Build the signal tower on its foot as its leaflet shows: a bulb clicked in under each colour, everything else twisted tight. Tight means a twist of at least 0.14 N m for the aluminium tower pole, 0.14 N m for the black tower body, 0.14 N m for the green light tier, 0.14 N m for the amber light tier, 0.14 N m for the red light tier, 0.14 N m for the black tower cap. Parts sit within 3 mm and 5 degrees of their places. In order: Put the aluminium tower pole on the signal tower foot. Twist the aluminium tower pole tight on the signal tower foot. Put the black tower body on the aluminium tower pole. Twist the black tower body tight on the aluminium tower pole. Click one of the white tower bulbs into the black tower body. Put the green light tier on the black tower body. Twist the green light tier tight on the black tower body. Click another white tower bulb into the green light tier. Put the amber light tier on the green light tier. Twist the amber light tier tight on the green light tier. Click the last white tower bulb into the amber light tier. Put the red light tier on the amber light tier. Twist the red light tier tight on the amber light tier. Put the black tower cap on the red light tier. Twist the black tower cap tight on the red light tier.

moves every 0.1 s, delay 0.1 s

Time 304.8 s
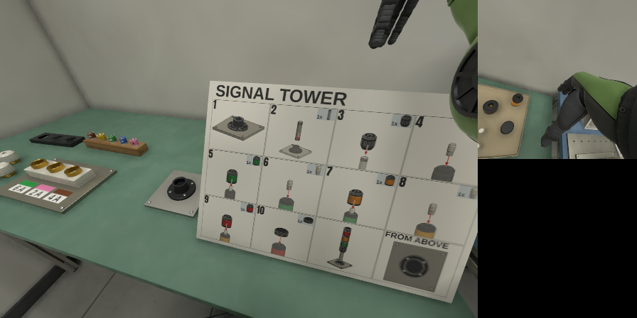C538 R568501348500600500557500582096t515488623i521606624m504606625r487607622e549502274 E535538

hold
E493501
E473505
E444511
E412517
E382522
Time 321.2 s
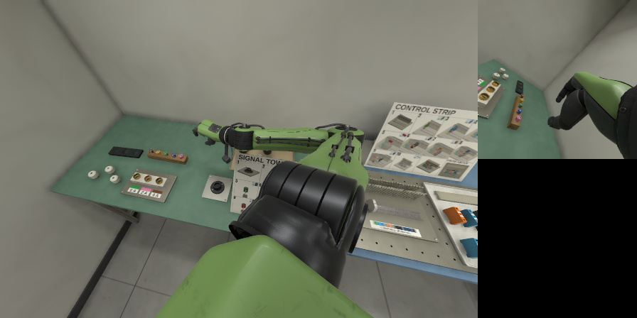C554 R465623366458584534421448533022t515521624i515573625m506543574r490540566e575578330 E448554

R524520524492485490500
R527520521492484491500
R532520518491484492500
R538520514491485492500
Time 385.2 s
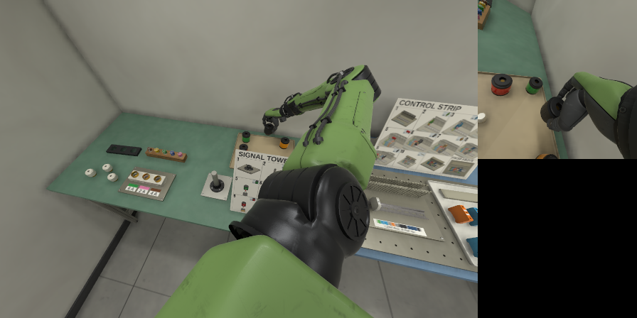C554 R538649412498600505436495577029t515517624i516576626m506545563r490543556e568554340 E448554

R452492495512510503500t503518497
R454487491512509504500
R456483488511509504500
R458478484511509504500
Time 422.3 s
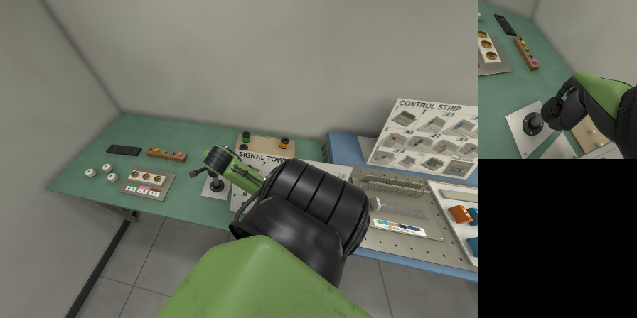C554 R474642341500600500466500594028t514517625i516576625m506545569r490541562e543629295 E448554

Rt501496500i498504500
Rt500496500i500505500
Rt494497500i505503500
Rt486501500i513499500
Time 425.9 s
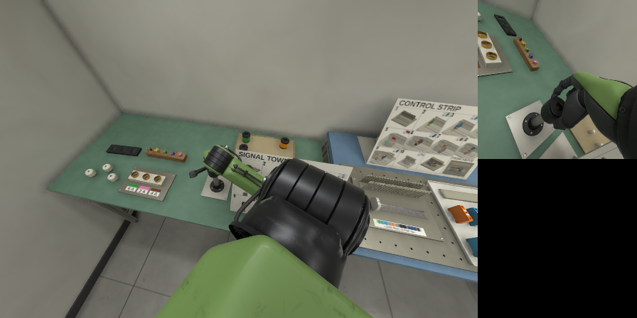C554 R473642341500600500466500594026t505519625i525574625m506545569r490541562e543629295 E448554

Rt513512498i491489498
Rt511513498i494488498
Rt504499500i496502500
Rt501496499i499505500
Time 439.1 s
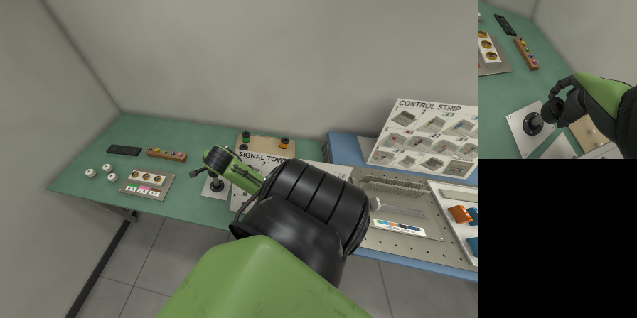C554 R473642340500600500466500594017t495525624i534569625m506545569r490541562e543629295 E448554

Rt514507499i490492497
Rt517507499i489493497
Rt519508499i488493498
Rt520508499i489492498
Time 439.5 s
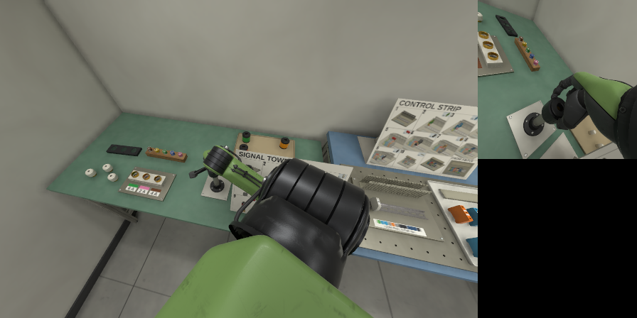C554 R473642340500600500465500594022t497522623i526572625m506545569r490541562e543630294 E448554

Rt521510499i490490498
hold
Rt511508499i494493498
Rt506500500i495501499
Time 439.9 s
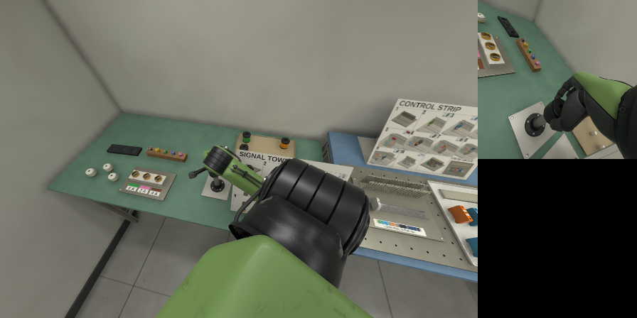C554 R473642340500600500465500594027t512518624i518575625m506545569r490541562e543630294 E448554

Rt504494500i497506500
hold
Rt500496500
hold
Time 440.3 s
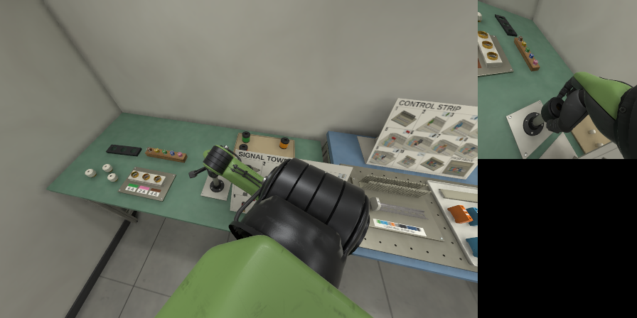C554 R473642340500600500466500594035t515513624i515580625m506545569r490541562e543629295 E448554

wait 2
Rm500499503r500500501
Rm500499505r500499504
hold
R500494500501498500500t500499500i500502500
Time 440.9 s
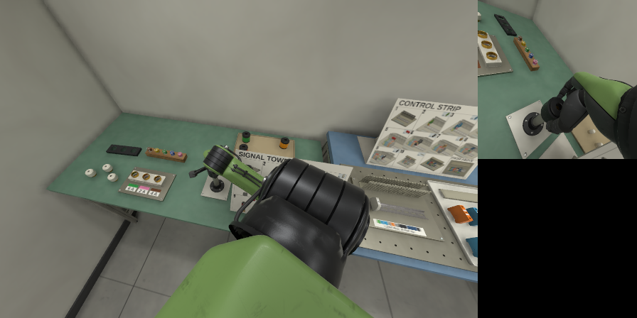C554 R473642340500600500466500594035t515512624i515581625m506544573r490541564e543629295 E448554

R500483499504495499500
R499477499507492499500
R499481501508491499500
R498486505509491500500t500508500i500492500
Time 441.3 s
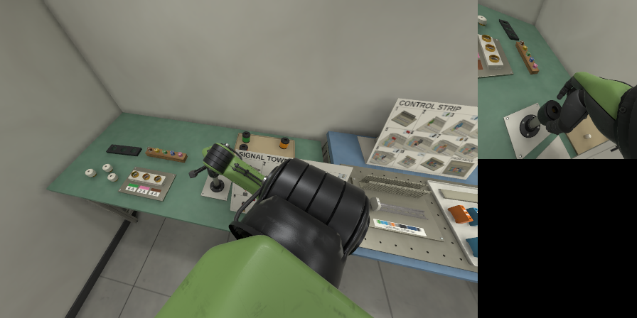C554 R473635341501600507458494591037t515511624i515582625m506544574r490540566e543629297 E448554

R496487511511490501500t500513500i500488500
R495488514513489502500i500488500
R496490515515487502500t500503500i500497500
R499492513515487503500i500498500
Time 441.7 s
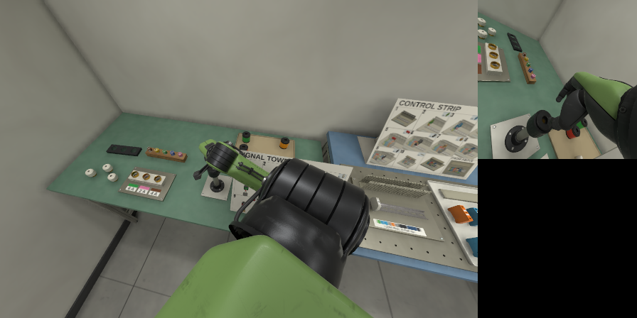C554 R472630346497597523446479581020t515523624i515571625m506544574r490540566e550625301 E448554

R503494510514486503500t500501500i500498500
R506495508513485502500
R507494510511484501500t500501500
R506493513509483500500t500507499i501492498m500500499r500500499
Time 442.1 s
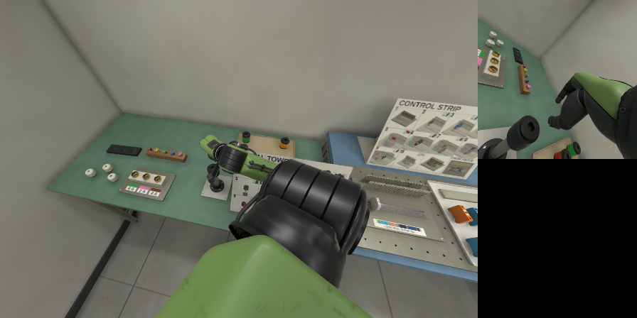C554 R473627351488591540431463562019t515523624i515570625m506544574r490540566e569609310 E448554

R503492516506482499500t500501500i500498500m500499500r500499500
R499492519504482496500t501507499i501493499m500500499r500500499
R495492522502482494500t500498501i499504501m500500501r500500501
R492495525501482493500
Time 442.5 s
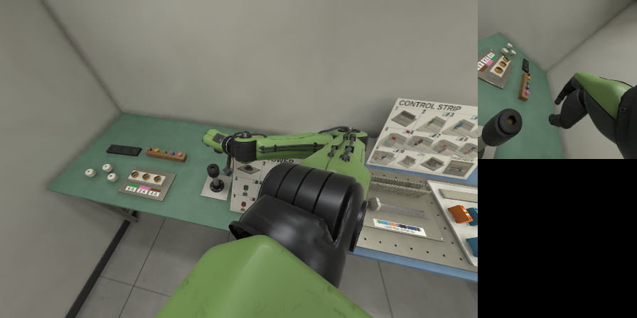C554 R473624358480588544417462540012t515527624i516565625m506543573r490540565e576572332 E448554

R492498527500482492500
R496502529500482491500t500499500
R500505529500482491500
R506508528500482492500
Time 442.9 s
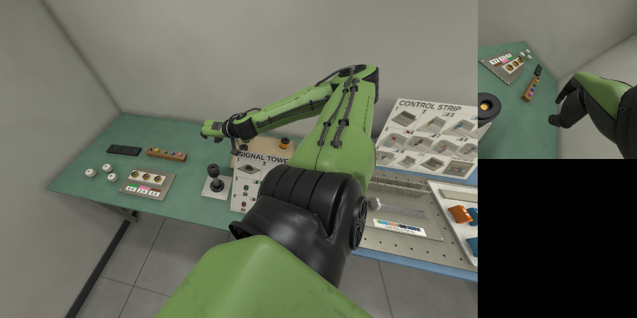C554 R471624369480590538405472516017t515525624i515569625m506544574r490540566e566547342 E448554

R513512526500481493500
R521517522501481494500
R530522518503481495500
R537526515504481496500
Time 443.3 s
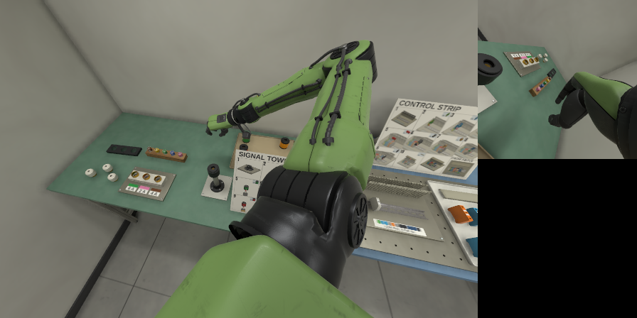C554 R478630380479592534402482490016t515525624i515569625m506544574r490540566e563545343 E448554

R543530511505481497500
R547530506505482498500
R550530503506483498500
R552527500507484498500
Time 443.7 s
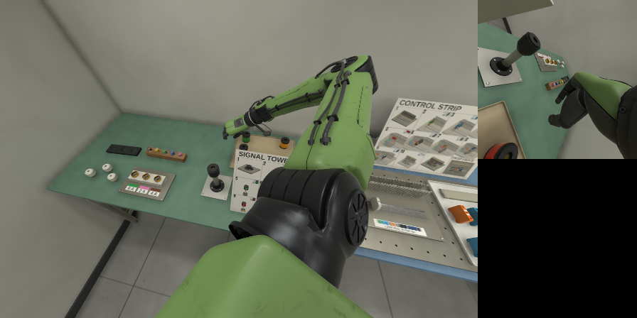C554 R496642384473590534408487463016t515525624i515569625m507544574r490540566e568552341 E448554

R553525497507485499500
R552522495507486499500
R549520494507487499500
R540515494506489499500
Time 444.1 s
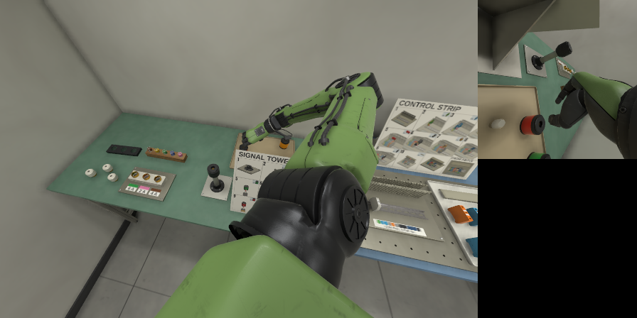C554 R518652383466586537418493443016t515525624i515569625m507544574r490540566e573559337 E448554

R526509495504493499500
R513504497
R505502499500499499500
R502501499
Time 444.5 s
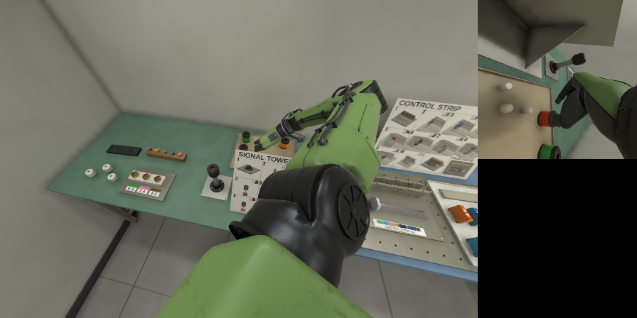C554 R528655381463585538424496435016t515525624i515569625m506544574r490540566e575560335 E448554

hold
R500500500500500500500
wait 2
R499502500
R500508500e500509500
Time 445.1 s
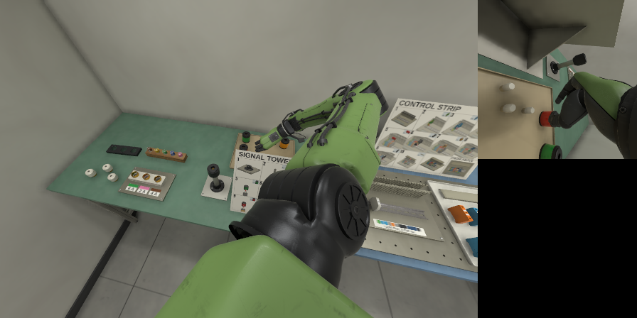C554 R528656381464585538424497435016t515525624i515569625m506544574r490540566e575560335 E448554

R500516500e500516500
R500522500e500521500
R499522501e500522500
R499516501e500517500
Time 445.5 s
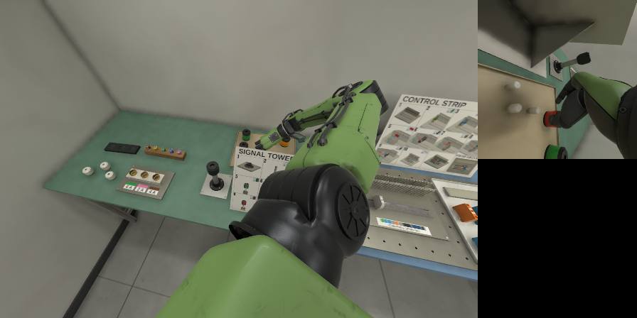C554 R528656381464585538424497435016t515525624i515569625m506544574r490540566e575561335 E448554

hold
R500501499
hold
hold
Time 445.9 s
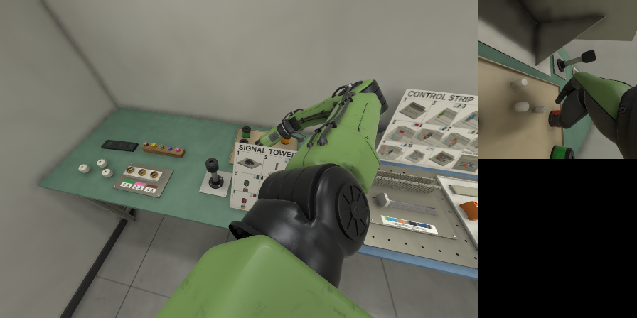C554 R528655381464585538424497435016t515525624i515569625m506544574r490540566e575560335 E448554

R500500500
R500501500500501500500
R500505499500504500500
R499510498501508500500
R499514498501511499500
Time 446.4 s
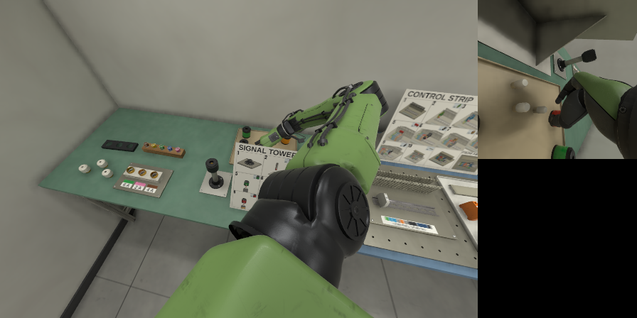C554 R528657381465585540421497438016t515525624i515569625m506544574r490540566e576562334 E448554

R499516499502512498500
R499515499502512499500
R499513499502510499500i500499500
R499508499501507500500t500506499i501495499m500500499r500500499
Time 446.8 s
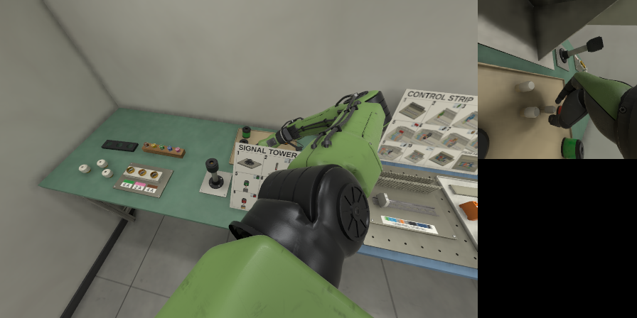C554 R528663381474584547412499452016t515525624i515569625m506544574r490540566e580566330 E448554

R499505499501504500500t500503500i500497500m499500500r500500499
Rt500506499i500494499m500500499
Rt500498500i500502500m500500501r500500501
Rt500506499i500494499m500500499r500500499
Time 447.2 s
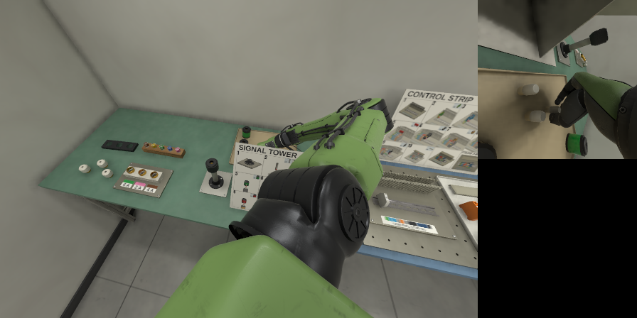C554 R528665380477584549410500457010t515529624i515564625m506544574r490540565e580567329 E448554

Rt500501501i500498501m500500501r500500501
Rt500502501i500498501
Rt500502501i500498501r500500501
Rt500504500i501495500
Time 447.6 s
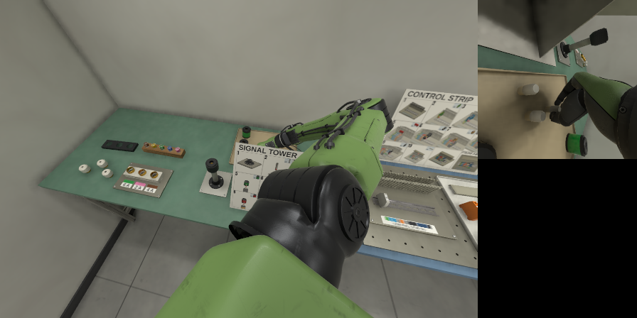C554 R528665380476584549410500457007t515531624i516563626m506544574r490540566e580567329 E448554

Rt500505500i501494500
Rt500503499i500496499
Rt501510497i501490497m500500498r500500498
Rt501517494i502484493m500500497r500500497
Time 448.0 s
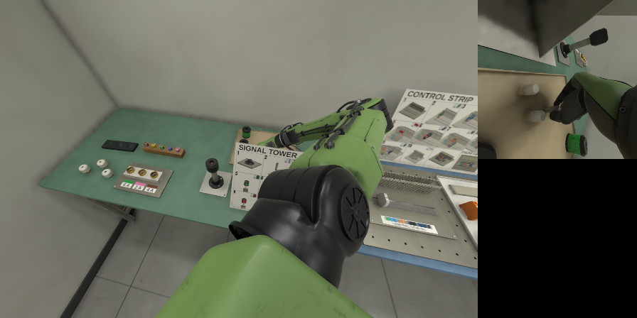C554 R528665380476584549410500457005t515532625i516560626m506544575r490540566e580567329 E448554

Rt502519493i503482492
Rt502520493i504481492m500500497r500500497
Rm500500497r500500497
Ri503481493m500500497
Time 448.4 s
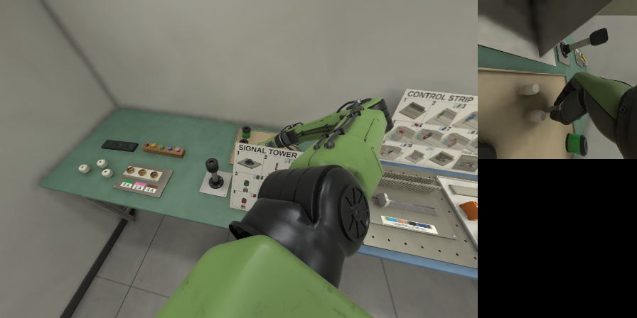C554 R528665380476584549410500457003t515534624i517559625m506544571r490540563e580567329 E448554

Rm500500497r500500497
Rt503513496i500487496m500500497
Rt503508498i501491498m500500497r500501497
R500498500m500500497r500501497
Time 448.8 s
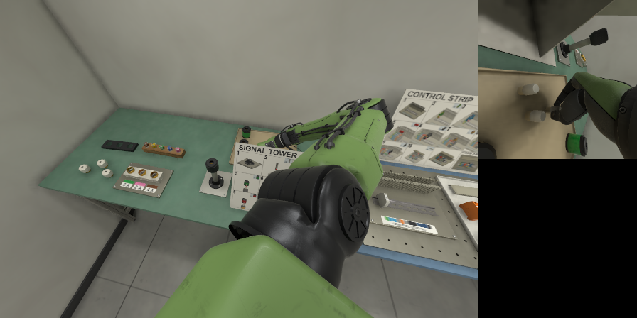C554 R528665380476584549410500457003t515534624i516560626m507544567r490540559e580567329 E448554

R500492500m500500497e500492500
R500484500r500501498e500485500
R500477499e500478501
R500472499t500510497m500501499r500502499e499475502
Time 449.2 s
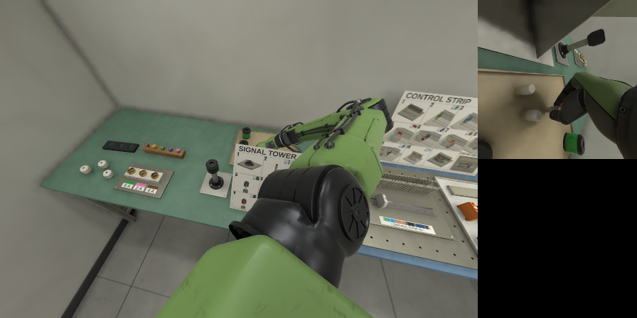C554 R528665381476584549410500457004t516533625i515560626m507544564r490542556e580566329 E448554

R500470499e498474503
R500473499e499476501
R500474498e500477500
R500474498e500477500
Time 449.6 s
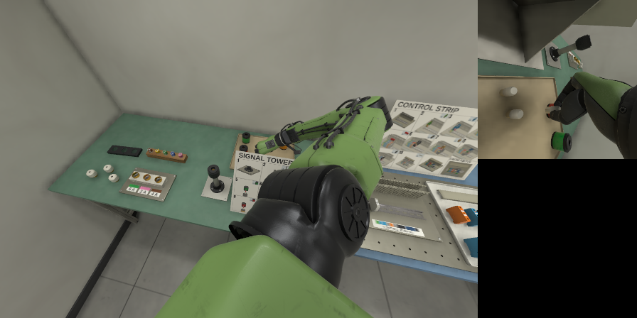C554 R528664381476584548410499456004t515533624i515560626m507545563r490543556e580565330 E448554

R500474498e500477500
R501474498e500477500
R501475498e500477500
R501479498e501479498
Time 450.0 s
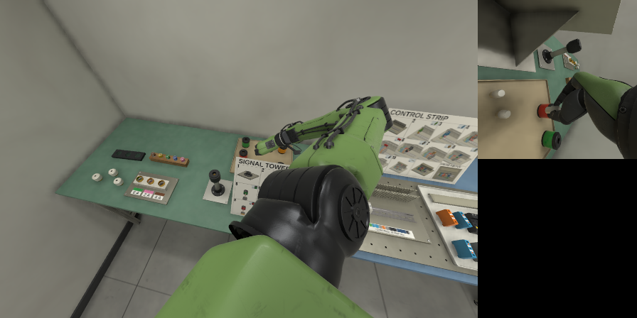C554 R528664381476584548410499456004t515533624i515560626m507545563r490543556e580565330 E448554

R500486498e502485497
R500494499
hold
hold
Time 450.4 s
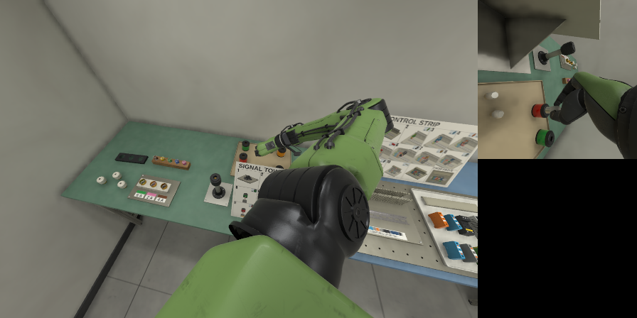C554 R528665380476584549410500457004t515533624i515560626m507545563r490543556e580567329 E448554

hold
hold
R485495501499502500500
R470490502499504499500
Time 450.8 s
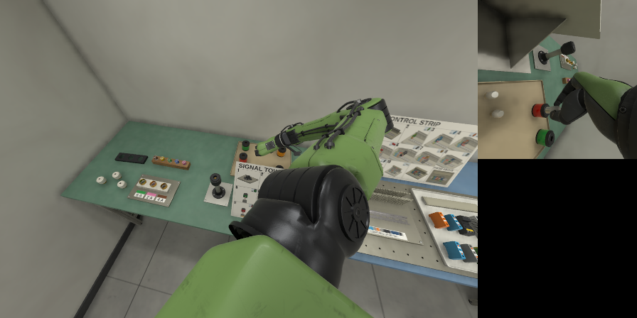C554 R528665380477584549410500457004t515533624i515560626m507545563r490543556e580567330 E448554

R456484501499506499500
R450479500499507499500
R448475497499508499500
R450472493500509500500i502489496
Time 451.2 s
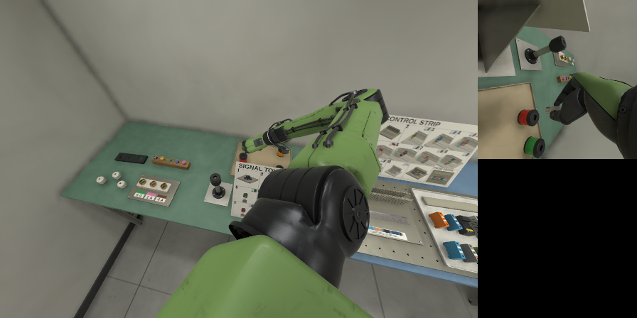C554 R510658381482585549406501465004t515533624i515560626m507545563r490543556e575561335 E448554

R452471488501510501500m500500499
R456470482502510502500t501511497
R462472474504511504500
R469475468506512506500
